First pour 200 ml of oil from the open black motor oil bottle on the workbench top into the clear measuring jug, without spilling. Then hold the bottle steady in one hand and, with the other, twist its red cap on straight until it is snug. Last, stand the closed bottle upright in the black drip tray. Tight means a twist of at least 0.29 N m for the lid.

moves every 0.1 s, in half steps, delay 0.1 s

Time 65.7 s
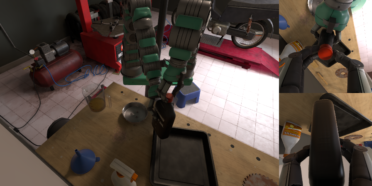C546 R532641352523560423593509535049t500467645i512533646m488533646e502553447 L535610355495599488594509532029t500524645i512478646m488478646e563545421

L499502498493614485500
L500500500493614485500
L500502500495612485500
L500502500496600487500
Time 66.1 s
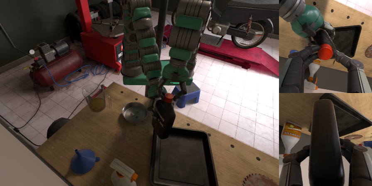C546 R532641352523560423593509535049t500467645i512533646m488533647e502553447 L535610354495599488592500461029t500524645i512478646m488478646e563545421

L499500498496584489500
Rt500530490m500474492 L499500498495566491500
L499500498496554493500
L500500500496542495500
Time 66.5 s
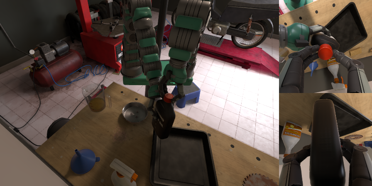C546 R532641352522560423593509534049t500467645i512533647m488533647e503553447 L535610354495599488557493418029t500524645i512478646m488478646e563546420

L500500500499534496500
L500500500499524496500
L499500498499516498500
L497500499497510499500
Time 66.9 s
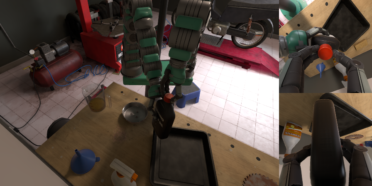C546 R532641352522560423594509534049t500467645i512533647m488533647e503553447 L535610354495599488539491408029t500524645i512478646m488478646e563546420

L498500501497510499500
L500500500499512498500
L500500500499510498500
L499500498499510498500
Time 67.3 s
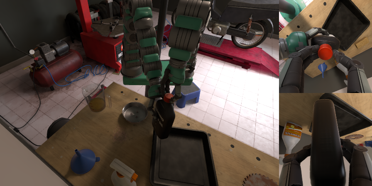C546 R532641352522560423594509534049t500467645i512533647m488533647e503553447 L535610354495599488535491407029t500524645i512478646m488478646e563546420

hold
Rt500529491i500473492m500473492 L500500500498508501500
L500500500498510501500
hold
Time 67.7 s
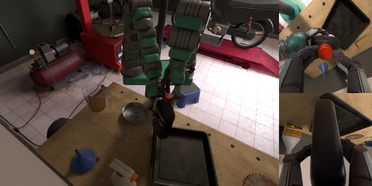C546 R532641352522560423594509533049t500467645i512533647m488533647e504553448 L535610354495599488531490406029t500524645i512478646m488479646e563545420

L500500500499508498500
hold
hold
Lt500477491i500518494m500518493
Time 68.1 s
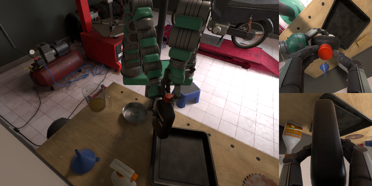C546 R532641352521560423594509533049t500467645i512533647m488533647e504553448 L535610354495599488530490405029t500524645i512478646m488479646e563545420

Lt500492498i500506499m500506499
Lt500501500i500499500m500499500
Lt500501500i500499500m500499500
Lt500501500i500499500m500498500
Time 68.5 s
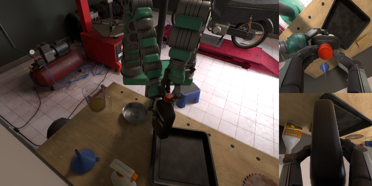C546 R532641352522560423594509534049t500467645i512533647m488533647e503553447 L535610354495599488529490405033t500527645i512476647m488477646e563546420

Lt500502500i500498500m500498500
Lt500505500i500494500m500493500
Lt500512500i500489500m500486500
Lt500509500m500488500
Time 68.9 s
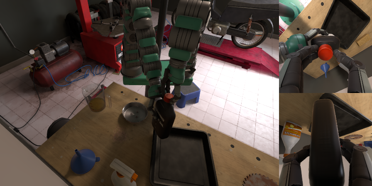C546 R532641352523560423593509535049t500467645i512533647m488533647e502553447 L535610354495599488528490405040t500530646i512472647m488473646e563546420

Lm500493500
Lt500501500
hold
hold
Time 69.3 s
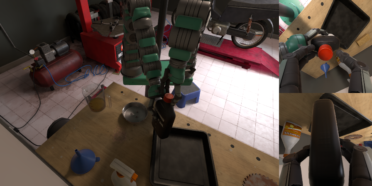C546 R532641352523560423593509535049t500467645i512533646m488533647e502553447 L535610354495599488528490405056t500537646i512464647m488464646e563545420

hold
L500498500
L500492500
L501486502
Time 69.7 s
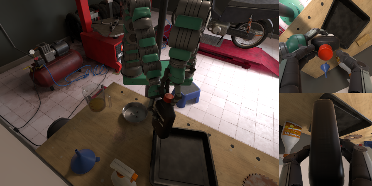C546 R532641352523560423593509535049t500467645i512533646m488533647e502553447 L535609354495599488528490405056t500537646i512464647m488464646e563545420

L506478504
L514472510
L532472521
L552478529
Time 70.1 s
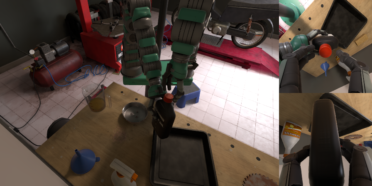C546 R532641352523560423593509535049t500467645i512533646m488533647e502553447 L538604356495599488528489405056t500537646i512464647m488464646e565543423

R508496493 L574484539
R518496479502500499500 L588492544
R535498461506500498500 L598496548
R550500448508500497500 L598500548e579476554
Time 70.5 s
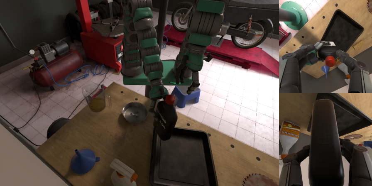C546 R535641349523561424593508535049t500466645i512533646m488533647e503554445 L553602364495599487528489405056t500537646i512464647m488464646e575537431

R563506435509500495500 L601496551
R570510424509500495500 L597498550
R567516427507498496500 L598496548
R556528439508498497500 L600500549
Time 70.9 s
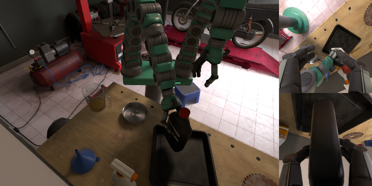C546 R548643334525566429593503536049t500466645i512533646m488533647e513556432 L574601375495599487528489405056t500537646i512464647m488464646e592532443

R541536457505500496500 L600496549
R527544472 L599500549
R513540487499500498500 L599498549
R501540497 L599496549
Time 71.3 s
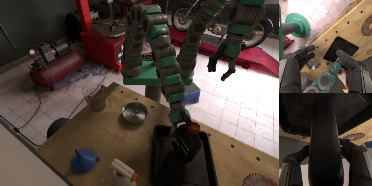C546 R556652325527568432593500536049t500466645i512532646m488533647e520565419 L598601387495599487528489405056t500537646i512464647m488464646e611531458

R499530503 L599498549
R498518501 L596498548
R500506500 L588500542
R498502501 L575500536
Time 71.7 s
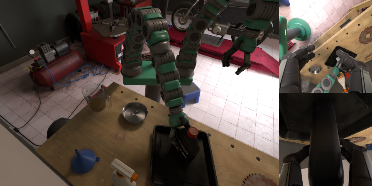C546 R556658325527568432593500537049t500466645i512532646m488533647e520568417 L618601397495599488528490405056t500537646i512464647m488464646e625532468

L553498527
L533498516
L517500507
hold
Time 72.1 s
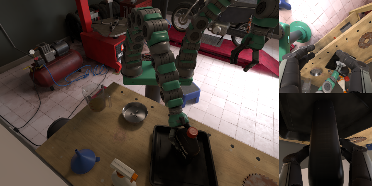C546 R556658325527568431593500537049t500466645i512532646m488533647e520568417 L627601401495599488528490405056t500537646i512464647m488464646e629533472

L500500500
hold
R500502500t500523494i500480495m500480495
Rt500508499i500493499m500493499
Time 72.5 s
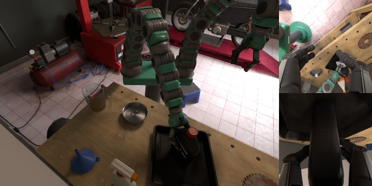C546 R556658325527568431593500537049t500466645i512532646m488532647e520568417 L627601401495599488528490405056t500537646i512464647m488464646e630533472

Rt500499500i500501500m500501500
Rt500499500
Rt500499500i500502500m500502500
Rt500499500i500502500m500502500
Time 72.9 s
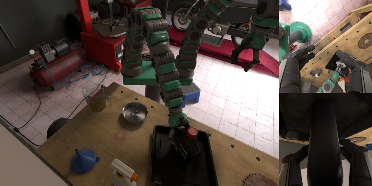C546 R556658326527568431593500537054t500463645i512534647m488534647e520568417 L627601401495599488528490405056t500537646i512464647m488464646e630533472

Rt500497500i500506500m500506500
Rt500496500i500505500m500505500
hold
Rt500499500m500501500
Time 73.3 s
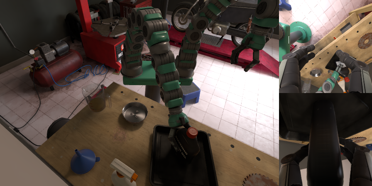C546 R556658326527568431593500537062t500460645i512539647m488539647e520568416 L627601401495599488528490405056t500537646i512464647m488464646e630533472

Rt500498500i500503500m500503500
R499496504t500492500i500508500m500508500
R497490509t500490500i500510500m500510500
R495478516
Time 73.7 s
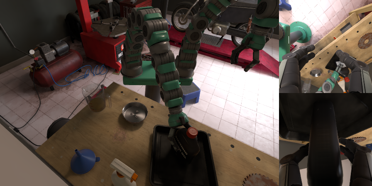C546 R556657326527568431593500537075t500453645i512545647m488545647e520567418 L627601401495599488528490405056t500537646i512464647m488464646e630533472

R491468524
R486456534
R481444544m500501500
R478430554
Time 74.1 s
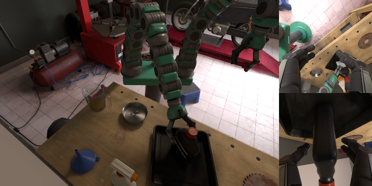C546 R553648333527567431593500536083t500449645i512549647m488549647e517560427 L627601401495599488528490405056t500537646i512464647m488464646e630533472

R477424558
R480426553
R483434546
R487450532
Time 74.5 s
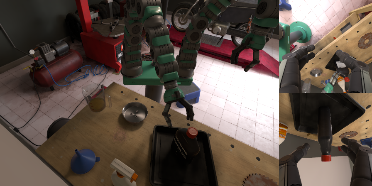C546 R549632345527567431593500536083t500449645i512549647m488549647e512550442 L627601401495599488528490405056t500537646i512464647m488464646e630533472

R492470521
R495488510
R499496503e506498506
hold
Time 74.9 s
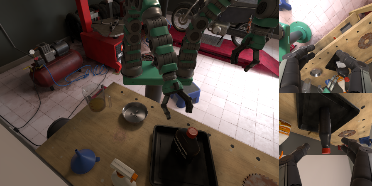C546 R547629348527568431593500537083t500449645i512549647m488549647e510548446 L627601401495599488528490405056t500537646i512464647m488464646e630533472

hold
hold
hold
hold
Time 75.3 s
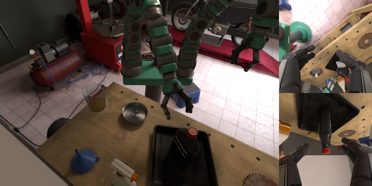C546 R547629348527568432593500537083t500449645i512549647m488549647e511548446 L627601401495599488528490405056t500537646i512464647m488464646e630533472

hold
hold
hold
hold
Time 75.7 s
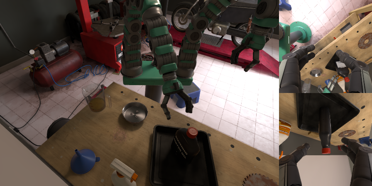C546 R547629348527568431593500537083t500449645i512549647m488549647e511548446 L627601401495599488528490405056t500537646i512464647m488464646e630533472

hold
hold
hold
hold
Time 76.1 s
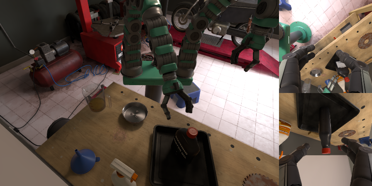C546 R547629348527568431593500537083t500449645i512549647m488549647e511548446 L627601401495599488528490405056t500537646i512464647m488464646e630533472

hold
hold
hold
hold
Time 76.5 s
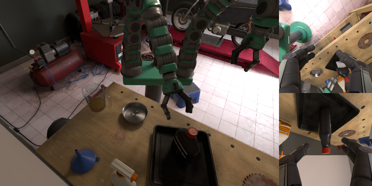C546 R547629348527568431593500537083t500449645i512549647m488549647e511548446 L627601401495599488528490405056t500537646i512464647m488464646e630533472

done
